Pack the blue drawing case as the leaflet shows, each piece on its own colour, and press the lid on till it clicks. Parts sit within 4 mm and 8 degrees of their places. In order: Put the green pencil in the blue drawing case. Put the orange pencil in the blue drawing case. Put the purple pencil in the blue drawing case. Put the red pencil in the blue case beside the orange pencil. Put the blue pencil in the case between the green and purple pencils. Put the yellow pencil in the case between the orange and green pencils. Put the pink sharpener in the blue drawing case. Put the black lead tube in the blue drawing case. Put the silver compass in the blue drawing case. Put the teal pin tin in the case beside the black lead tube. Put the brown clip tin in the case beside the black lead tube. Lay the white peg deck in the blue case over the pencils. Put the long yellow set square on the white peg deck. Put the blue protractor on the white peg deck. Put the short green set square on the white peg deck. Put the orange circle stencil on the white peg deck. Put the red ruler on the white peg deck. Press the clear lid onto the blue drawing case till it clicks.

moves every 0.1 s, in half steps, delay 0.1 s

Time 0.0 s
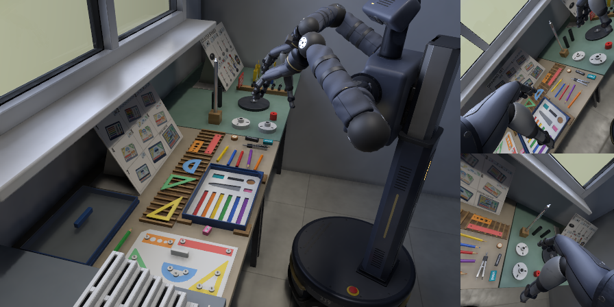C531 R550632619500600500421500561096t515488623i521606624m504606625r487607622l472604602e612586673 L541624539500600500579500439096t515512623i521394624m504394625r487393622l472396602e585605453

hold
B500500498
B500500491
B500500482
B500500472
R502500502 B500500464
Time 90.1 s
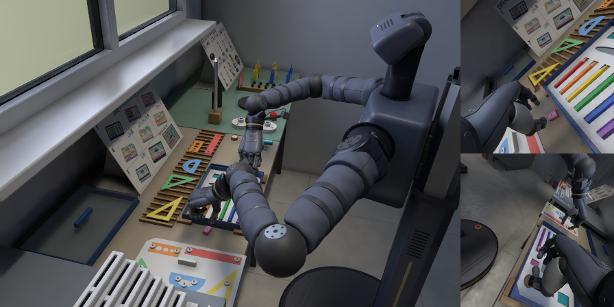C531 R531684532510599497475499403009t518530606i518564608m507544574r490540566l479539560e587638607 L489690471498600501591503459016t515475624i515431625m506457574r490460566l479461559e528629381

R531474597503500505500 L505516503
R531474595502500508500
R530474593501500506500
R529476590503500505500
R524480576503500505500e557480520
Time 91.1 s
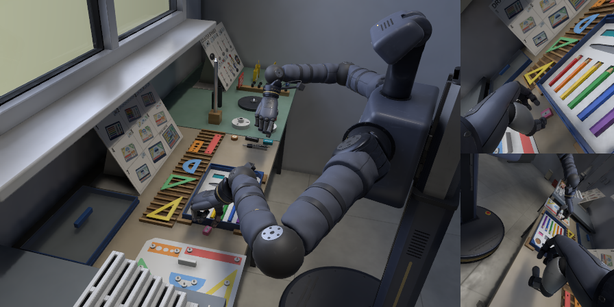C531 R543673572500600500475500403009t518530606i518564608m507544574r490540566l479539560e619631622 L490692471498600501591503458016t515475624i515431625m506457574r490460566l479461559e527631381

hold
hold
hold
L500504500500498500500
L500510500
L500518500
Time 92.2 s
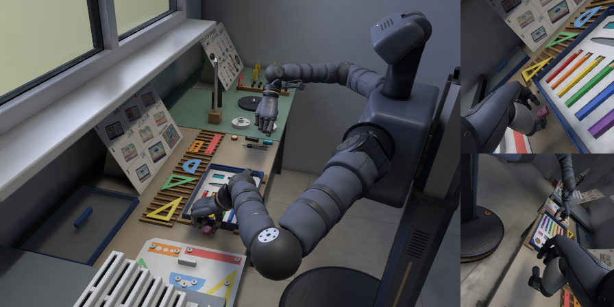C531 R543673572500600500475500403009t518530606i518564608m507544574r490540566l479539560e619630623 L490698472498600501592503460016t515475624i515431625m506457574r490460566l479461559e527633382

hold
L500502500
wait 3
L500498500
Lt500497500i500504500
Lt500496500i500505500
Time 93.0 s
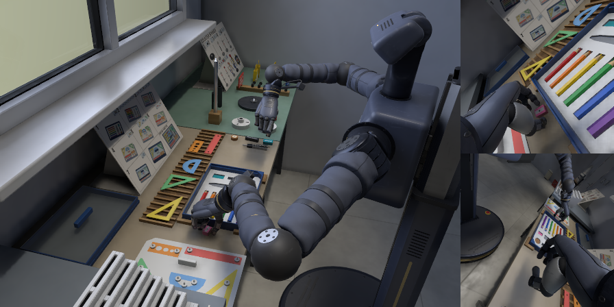C531 R543673572500600500475500403009t518530606i518564608m507544574r490540566l479539560e619630623 L490700471498600501592503460016t515475624i515431625m506457574r490460566l479461559e527634383

Lt500496500i500505500
Lt500496500i500505500
Lt500496500i500505500
Li500505500
Lt500499500i500502500
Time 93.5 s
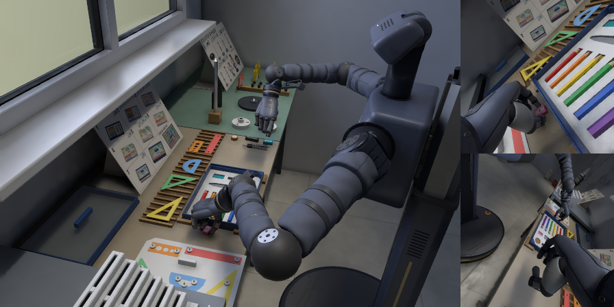C531 R543673572500600500475500403009t518530606i518564608m507544574r490540566l479539560e619630623 L490699471498600501592503460007t515469624i516438626m506457574r490460566l479461559e527634383

Lt500497499i501505498m500500499
Lt500492498i501509497m500500497r500500497l500500498
Ll500500497
Lt501491498m500500497l501500497
L500492500m500500497r500500497l501500497
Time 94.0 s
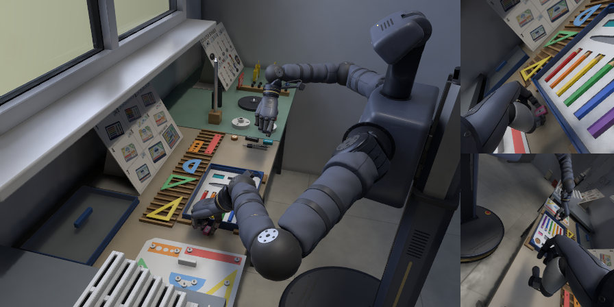C531 R543673572500600500475500403009t518530606i518564608m507544574r490540566l479539560e619630623 L490699471498600501592503460006t515469624i516440625m506456572r491460564l479461557e527634383

L500484502m500500497
L503470503500502500500m500500497r500500497l500500498
L509458510500510500500m500500497r499500497l500500498
L524458535500530500500
L541464564500550500500m500500497r500499497l500499498e480498518
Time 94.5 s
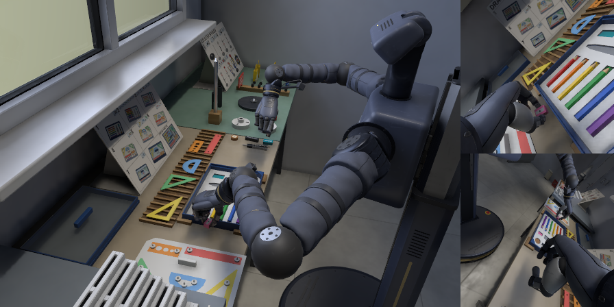C531 R543673572500600500475500403009t518530606i518564608m507544574r490540566l479539560e619630623 L492692474497600501589503454006t515469624i516440625m506456567r490460560l479461554e527632382

L549478578500560500500
L550490582500562500500m500500497r500499498
L554498583500564498500r499499499l500499499
L554500583501566498500
L552500584502564500500m500499498r500499499l500499499
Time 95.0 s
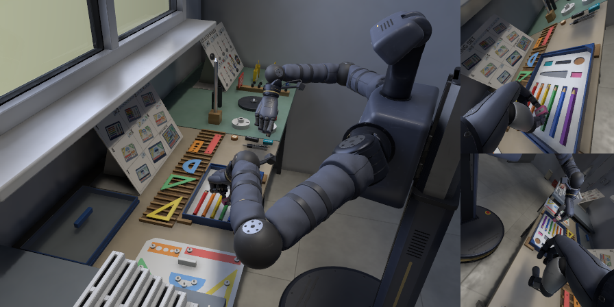C531 R543673572500600500475500403009t518530606i518564608m507544574r490540566l479539560e619631623 L506688495499600502549502413006t515469624i516440625m506456564r490459557l479460552e519635391

L552500582502564500500
L551502580500564500500
L549504576500560500500r500498499l500499500
L541514564502550500500e472514569
L531524548502538500500e481510556
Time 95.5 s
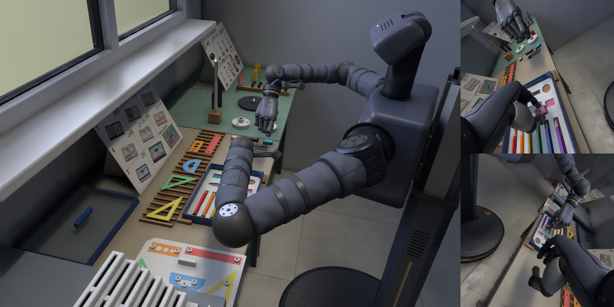C531 R543673572500600500475500403009t518530606i518564608m507544574r490540566l479539560e619631623 L520689517500600502492502400006t515469624i516440625m506455562r490457556l478458551e508642411

L517526527500522500500e492514533
L507526511e500514515
L502516501
hold
hold
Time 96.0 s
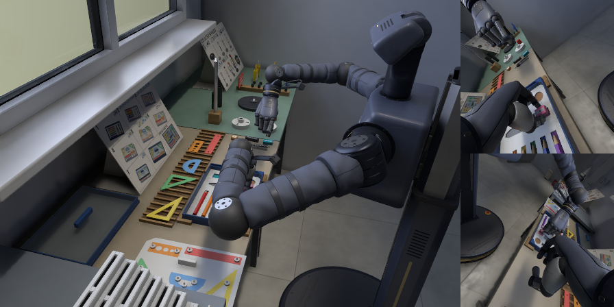C531 R543673572500600500475500403009t518530606i518564608m507544574r490540566l479539560e619631623 L523695523501600502478502402006t515469624i516440625m506455562r490457556l478458551e505645420

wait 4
L498500500
hold
L500498500
hold
hold
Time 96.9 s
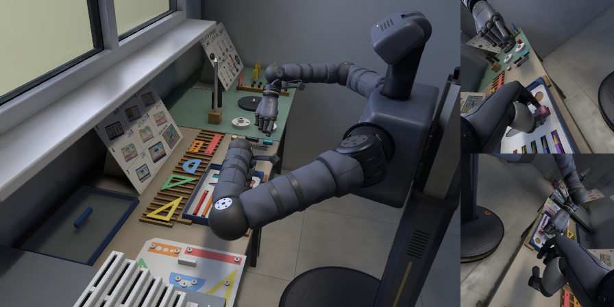C531 R543673572500600500475500403009t518530606i518564608m507544574r490540566l479539560e619631623 L523694523501600502478502402006t515469624i516440625m506455562r490457556l478458551e505645420

L500504500502500501500
L500508500504500501500t501493498i501506498m500500501r499500501
L500512500504500501500t501494498i501505499m500501502r499501501l501501501
L500514500r500501502
L500512500t500495499i501505499m500501502l501501502
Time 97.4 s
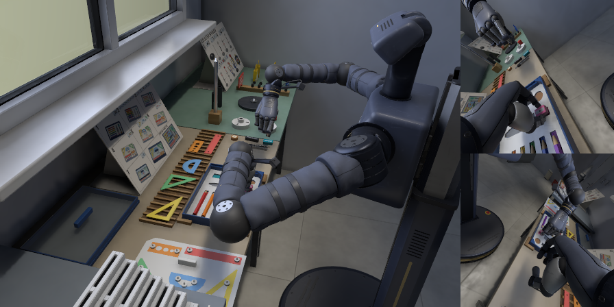C531 R543673572500600500475500403009t518530606i518564608m507544574r490540566l479539560e619631623 L523696523500600505478505402006t516468624i516439626m506455563r490457557l478459552e506646419

L500510500m500500502r500500502
Lt500496499m500500502
Li500505499m500500502r500501501l500500501
Lm500500502r500501501
hold
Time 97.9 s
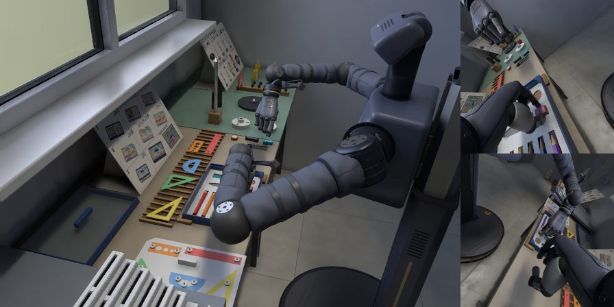C531 R543673572500600500475500403009t518530606i518564608m507544574r490540566l479539560e619631623 L523698523500600505478505402006t515468624i516439626m506456566r490458559l478459554e506647419

Lr500500501
Li501505498
Ll501501501
Rt500497505i499504506
Rt500486514i497517514
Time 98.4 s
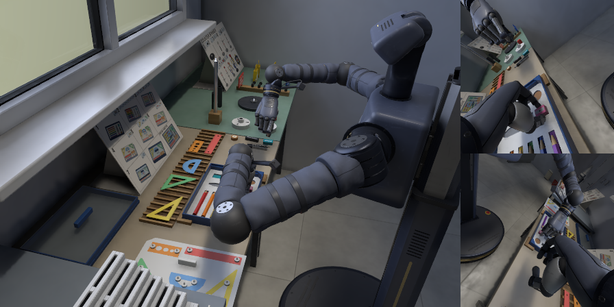C531 R543673572500600500475500403009t518530606i517564609m507544574r490540566l479539560e619631623 L523698523500600505478505402006t515468624i516439626m507456567r490459560l479460554e506647419

Rt501474518i497532516
Rt499465512i499535508
Rt499471504
Rt497483499i501510498
hold
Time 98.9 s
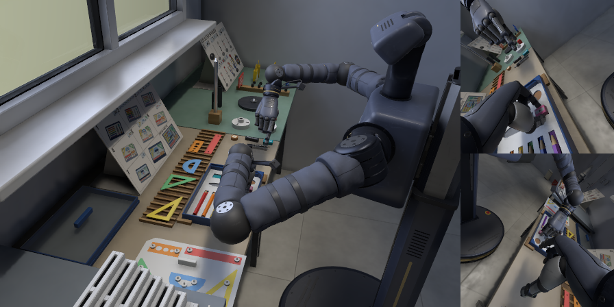C531 R543673572500600500475500403067t517491624i515604624m507544574r490540566l479539560e619631623 L523698523500600505478505402006t515468624i516439625m507456567r490459560l479460555e506647419

hold
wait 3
R497506511t500507501i500485502 Lt500498500i500502500
R492510525t500511501i500482502 Lt500499500i500501500
R488516542500504500500t500513501i500484501 Lt500502500i500499500
R483522556498506500500t500512500i500488500 Lt500503500i500498500
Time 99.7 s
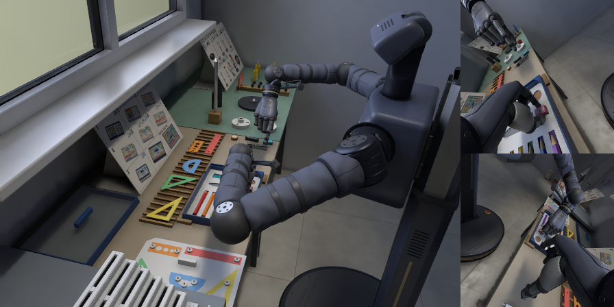C531 R542674574500600500475500403059t515494624i515593625m507544574r490540566l479539560e620631622 L523697523500600505478505402006t515468624i516438626m507456567r490459560l479460555e506647419

R482526565498504500500t500512500i500489500 L500496500t500504500i500497499
R480526567500504500500t500512500i500488500 L500486498
R479526570500506500500t500512500i500488500 L495468489i500497500m500500501r500500501l500500501
R479526570498506500500t500511500i500488500 L488454478m500501503r500500502l500500502
R480526565498504500500t500509500i500495500e484502496 L475454453498500500500m500501505l500501503
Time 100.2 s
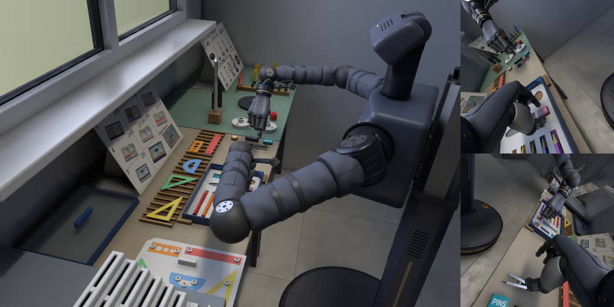C531 R537681592500600499470499405031t515513625i515574626m507544574r490540566l479539560e619634622 L522694522500600505478505402012t515472624i516435625m507456568r490459560l479460555e506645417

R480526565500506500500t500509500i500496500 L463462429i499499500m500500505r500500502
R482522560t500499500i500497500 L457466420498500499500m500500502r500500502l500500502
R484522552500504500500t500503499i501492498m500500499r500500499l500500499 L456468418498500499500m500500502r500500502l500500502
R486522543t500505500i500499500m499500501r500500501l500499500 L456470418r500500502
R492522533500502500500t500506499i500497499m499500500r500500499l500500499 L456470418496500499500
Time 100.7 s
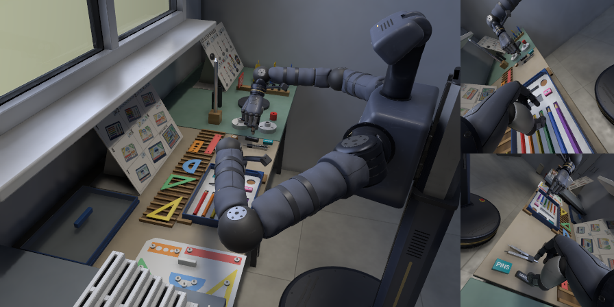C531 R532688609500600497465497406018t515521624i515565625m507544573r490540566l479539560e613636620 L513683504500600503479503402013t515472624i515433626m507457573r490459564l478461559e512635400

R496518517t500502500i499503501m500500501r500500501l500500501 L459470420r500501501
R498514507t500501500i500499500l500501500 L460472424r500501501
R500508500i500502500 L465476435498502500500
R500504500 L473482449
L480488464
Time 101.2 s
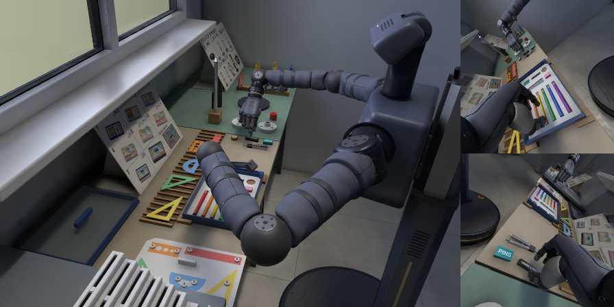C531 R531692614500600497465497407013t515527624i515564625m507544574r490540566l478539559e611637619 L501675483500600502478502402012t515472624i515433626m507457574r490460566l478461559e522628385

R500500500l501499500 L488492476
L493494487
L499498496498500500500
hold
hold
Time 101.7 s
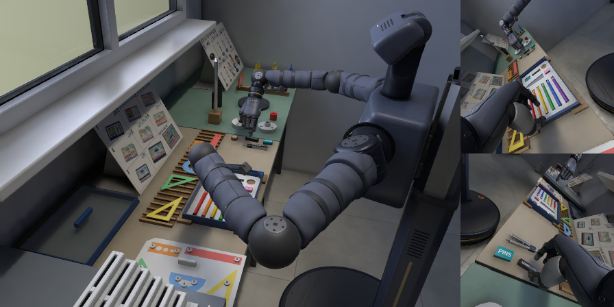C531 R531693614500600497464497407013t515527624i516566625m507544574r490540566l479539560e611637619 L498673476499600501478501402013t515472624i515433626m507457574r490460566l478461559e525626383

hold
R500504498500502502500 L500500500
R500510498
R500518498
R500520498
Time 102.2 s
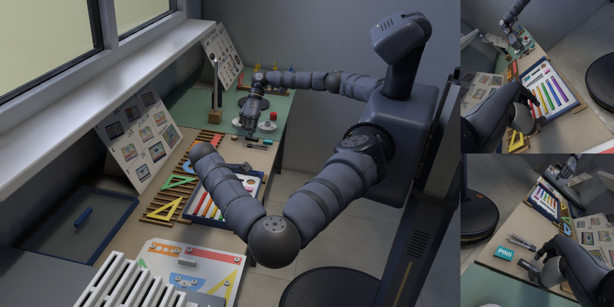C531 R530694613499600497464497407013t515527624i516566625m507544574r490540566l479539560e611638619 L498673477499600501478500402013t515472624i515433626m507457574r490460566l478461559e525626383

R500520500
R500518500
R500514500
R500510500
hold
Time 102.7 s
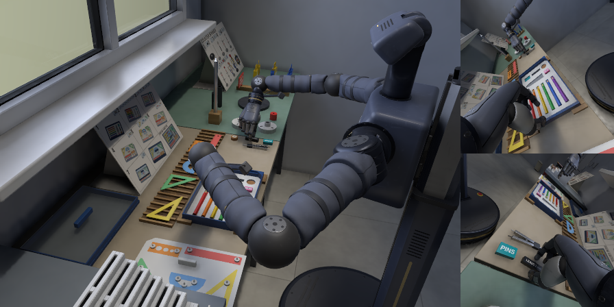C531 R530699613499600497464497407013t515527624i516566625m507544574r490540566l479539560e611640618 L498673477499600501478500402013t515472624i515433626m507457574r490460566l478461559e525626383

hold
R500500500
hold
hold
Rt500505500i500497500
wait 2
Rt500504500i500497500
Rt500504500
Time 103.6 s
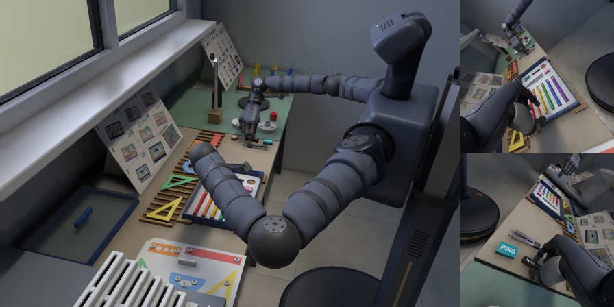C531 R530699613499600497464497407007t516531624i516563625m507544574r490540566l479539560e611641618 L498673477499600501478500402013t515472624i515433626m507457574r490460566l478461559e525626383

Ri500497500
Rt499504500i500497500
Rt500501500i500499500
Rt500505498i501495498m500500498r500500498l500501499
Rt501508497i501493497m500500497r500500497l500500497
R500496500i501493498m500500497l501500497
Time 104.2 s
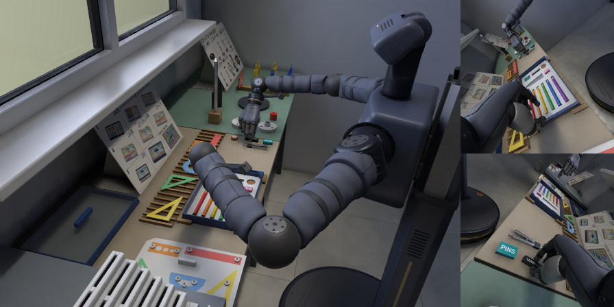C531 R530699613499600497464497407003t515534625i516561625m507544574r490540566l479539559e611641618 L498673477499600501478500402013t515472624i515433626m507457574r490460566l478461559e525626383

R500488500t501508498m500500497r500500497l501500497
R500476498i501493498m500500497r500500497l501501497
R500460492m500500497e504480507
R494454470500498500500m500500497r500500497l500500498e506476507
R486462436500496500500m500500497l500500498e499486502
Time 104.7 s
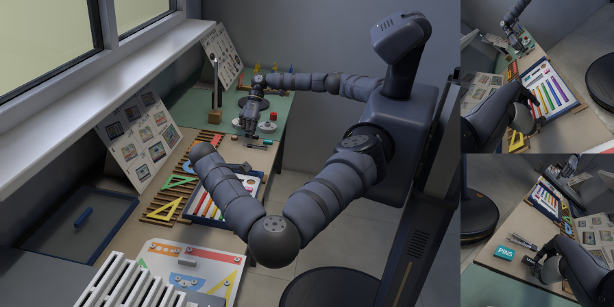C531 R530694612499600497464497407002t515535624i516560625m507544569r490540561l479540555e611638619 L498673477499600500478500402013t515472624i515433626m507457574r490460566l478461559e525626383

R479474408500496500500m500500497r500501497l500500498e491496498
R474486399500496500500e484500494
R474496399500496500500m500500497r500501498l500501498e475504490
R476500397498496500500e470506487
R476500397498496500500e465508484
